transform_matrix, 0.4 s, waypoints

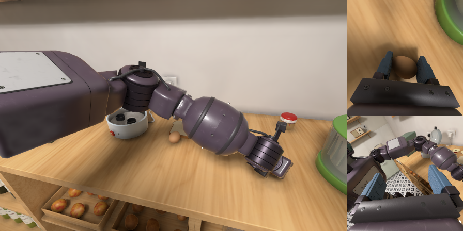R 495 -100 409, -28 96 -7, 94 25 -23, 94. L 794 141 28, 72 8 -69, 10 -100 -2, 52. Camera 338 -24 430, 43 75 -50, 86 -51 -2
right matrix: 0.198 0.940 -0.276 0.495 0.128 0.255 0.959 -0.100 0.972 -0.225 -0.069 0.409; gripper: 0.094
left matrix: 0.686 0.098 0.721 0.794 0.056 -0.995 0.083 0.141 0.726 -0.016 -0.688 0.028; gripper: 0.052

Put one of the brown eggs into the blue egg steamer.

left matrix: 0.672 0.233 0.703 0.787 0.154 -0.972 0.175 0.152 0.724 -0.009 -0.689 0.083; gripper: 0.047
